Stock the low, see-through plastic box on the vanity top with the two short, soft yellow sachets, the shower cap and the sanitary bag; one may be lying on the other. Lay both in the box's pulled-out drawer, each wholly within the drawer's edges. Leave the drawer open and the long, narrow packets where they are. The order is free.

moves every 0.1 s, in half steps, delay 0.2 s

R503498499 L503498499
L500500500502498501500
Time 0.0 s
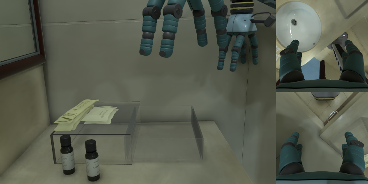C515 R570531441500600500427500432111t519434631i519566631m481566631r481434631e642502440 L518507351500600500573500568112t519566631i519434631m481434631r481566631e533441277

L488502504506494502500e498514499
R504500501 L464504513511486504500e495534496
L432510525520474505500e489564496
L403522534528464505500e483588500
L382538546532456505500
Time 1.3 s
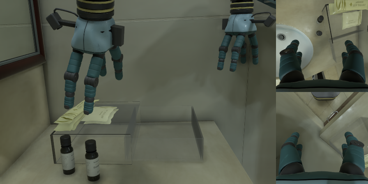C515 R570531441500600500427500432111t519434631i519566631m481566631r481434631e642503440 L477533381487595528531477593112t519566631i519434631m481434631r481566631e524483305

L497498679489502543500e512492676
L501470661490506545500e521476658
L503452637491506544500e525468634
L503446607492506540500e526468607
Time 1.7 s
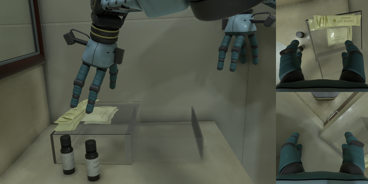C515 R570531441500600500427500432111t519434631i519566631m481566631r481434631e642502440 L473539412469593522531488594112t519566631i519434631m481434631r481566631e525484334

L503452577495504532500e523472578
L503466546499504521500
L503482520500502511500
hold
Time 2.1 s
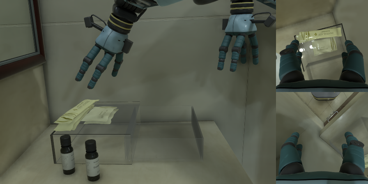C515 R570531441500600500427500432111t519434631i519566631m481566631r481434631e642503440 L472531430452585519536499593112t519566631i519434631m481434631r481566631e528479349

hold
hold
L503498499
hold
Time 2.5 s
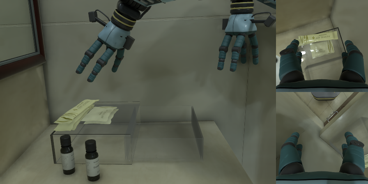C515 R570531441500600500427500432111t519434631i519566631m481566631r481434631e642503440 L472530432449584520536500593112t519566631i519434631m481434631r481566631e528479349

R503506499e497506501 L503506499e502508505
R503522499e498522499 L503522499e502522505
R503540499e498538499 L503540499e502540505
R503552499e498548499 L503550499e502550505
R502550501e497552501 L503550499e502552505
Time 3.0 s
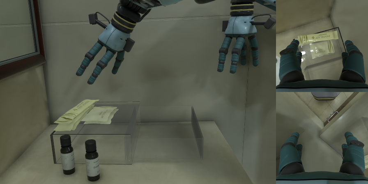C515 R570534441500600500427500432111t519434631i519566631m481566631r481434631e642506440 L472533432449584520536500593112t519566631i519434631m481434631r481566631e528482349

R503538499e497542501 L503538499e502542505
R503520499
hold
hold
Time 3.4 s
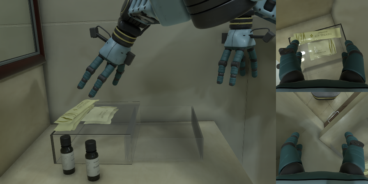C515 R570541441500600500427500432111t519434631i519566631m481566631r481434631e642513440 L472540432449584520536500593112t519566631i519434631m481434631r481566631e528490349

hold
hold
L503506499t500498500i500502500m500502500r500498500
L501514498500502500500t500488500i500512500m500512500r500488500
L501520498
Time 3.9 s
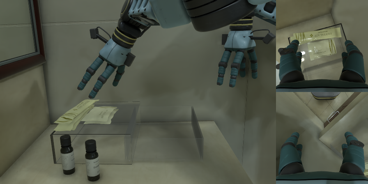C515 R570542441500600500427500432111t519434631i519566631m481566631r481434631e642513440 L472540432449584520536500593112t519566631i519434631m481434631r481566631e528490349

L501522498t500489500i500511500m500511500r500489500
L501522498500502500500t500489500i500511500m500511500r500489500
L501522498t500489500i500511500m500511500r500489500
L500522500500502500500t500489500i500511500m500511500r500489500
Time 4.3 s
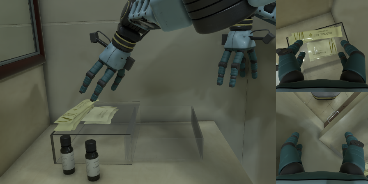C515 R570542441500600500427500432111t519434631i519566631m481566631r481434631e642513440 L472544432450584520537500593091t519553631i519446631m481446631r481554631e529491350

L500520500500502500500t500489500i500511500m500511500r500489500
L500520500500504500500t500489500i500511500m500511500r500489500
L501522498t500490500i500511500m500511500r500489500
L501522498t500495500i500509500m500509500r500495500
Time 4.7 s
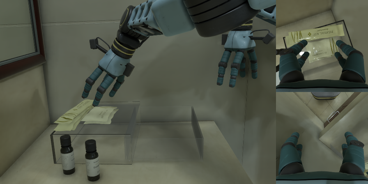C515 R570542441500600500427500432111t519434631i519566631m481566631r481434631e642513440 L471548432450584520538500592065t519540631i519458631m481458631r481542631e530492351

L501522498502502501500t500496500i500505500m500505500r500495500
L501522498i500502499m500502499r500498499
L501522498t500494499i500507499m500507499r500492499
L503522499500502500500t500498499i500503499m500503499r500497499
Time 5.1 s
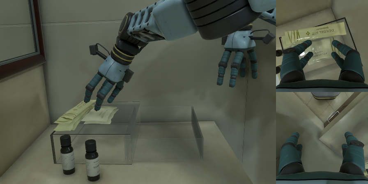C515 R570542441500600500427500432111t519434631i519566631m481566631r481434631e642513440 L471552432450584521539500592049t519532631i519467632m481467632r481534632e531493351

L503522499t500501500i500501500m500501500r500499500
L503522499
L503522499
hold
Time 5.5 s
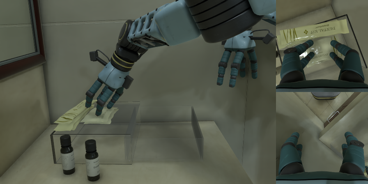C515 R570542441500600500427500432111t519434631i519566631m481566631r481434631e642513440 L471556432451584522540500592042t519529631i519471631m481471631r481530631e532494352

hold
L503508497
Lm500499501
hold
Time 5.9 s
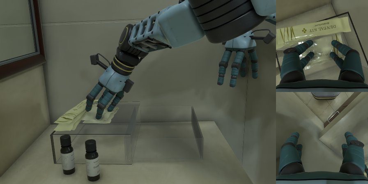C515 R571542441500600500427500432111t519434631i519566631m481566631r481434631e642513440 L471558432450584522540500591045t519531631i519470631m481470631r481531631e533494354

hold
Lr500501501
Lm500498501
hold
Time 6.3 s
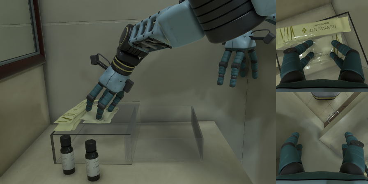C515 R571542441500600500427500432111t519434631i519566631m481566631r481434631e642513440 L471558432451584522540500591045t519531631i519470631m481470631r481530631e533494354

Lr500502501
hold
hold
hold
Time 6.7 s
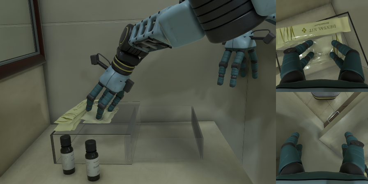C515 R571542441500600500427500432111t519434631i519566631m481566631r481434631e642513440 L471558432451584522540500591045t519531631i519470631m481469631r481530631e533494354

hold
Lt500499500i500501500m500500501r500500501
L501506498t500495500i500505500m500505500r500495500
hold
Lt500495500i500505500m500505500r500494500
Lt500494500i500505500m500505500r500494500
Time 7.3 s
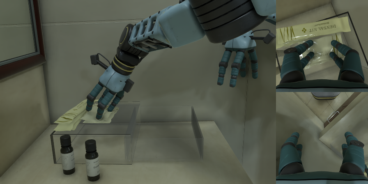C515 R571542441500600500427500432111t519434631i519566631m481566631r481434631e642513440 L471557432451584522540500592039t519528631i519472631m481470631r481529631e533494354

Lt500494500i500505500m500505500
Lt500494500i500505500m500501500r500494500
Lt500494500i500505500r500494500
Lt500494500i500505500r500494499
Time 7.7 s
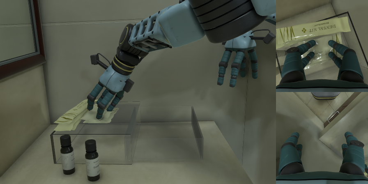C515 R570542441500600500427500432111t519434631i519566631m481566631r481434631e642513440 L471557432451584522540500591027t519521631i519478631m481471631r481526632e533494354

L499506496t500494500i500505500m500501500r500493499
Lt500494500i500505500m500501500
Lt500494500i500505500
Lt500494500i500505500r500494500
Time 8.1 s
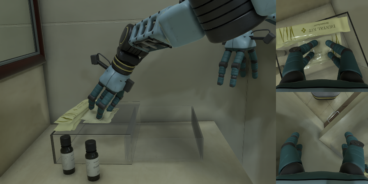C515 R571542441500600500427500432111t519434631i519566631m481566631r481434631e642513440 L471557432451584522541500591015t519514631i519483631m481470631r481523631e533494354

Lt500494500i500505500
Lt500494500i500505500r500494500
Lt500494500i500505500r500499499
Lt500494500i500505500
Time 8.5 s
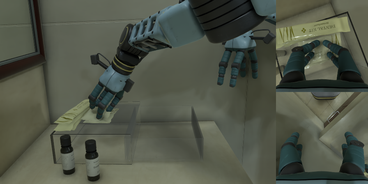C515 R571542441500600500427500432111t519434631i519566631m481566631r481434631e642513440 L471557433451584522541499591002t519507631i519489631m481470631r481522632e533494354

Lt500494500i500505500
Li500505500r500499500
Li500507499r500499500
L501502496i500508499r500499500
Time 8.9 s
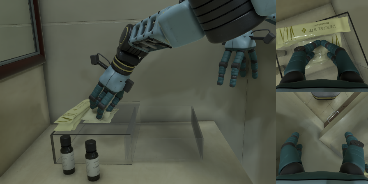C515 R570542441500600500427500432111t519434631i519566631m481566631r481434631e642513440 L471558432451584522540500591000t519503633i519490633m481471631r481523631e533494354

L501488496i500509498r500499500
L503472497t500495497i500507497m500503500r500497499
L505458498t500492495i500511494m500508498r500492498
L510448497t500496498i500508498m500505500r500495500
L517444495m500505500
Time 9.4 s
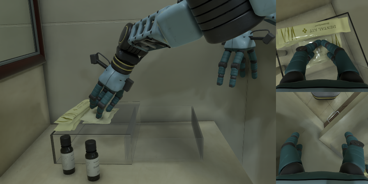C515 R570542441500600500427500432111t519434631i519566631m481566631r481434631e642513440 L471555432451584522540500591000t519504633i519492633m481471631r481521631e531494352

L524444493499500502500t500497499m500503501r500497501
L530448494m500504501r500496501
L530456494t500500498i500504497m500504500r500496500
L521470495m500505500r500495500
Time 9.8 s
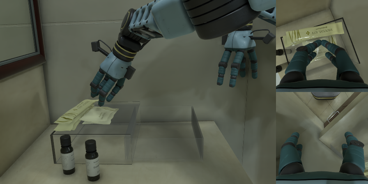C515 R570542441500600500427500432111t519434631i519566631m481566631r481434631e642513440 L473546432450584522540500591000t519504633i519492634m481477631r481516631e528492347

Li500503497m500505500r500495500
L505494498m500505500r500495500
Li500502499m500505500r500495500
Lm500505500r500495500
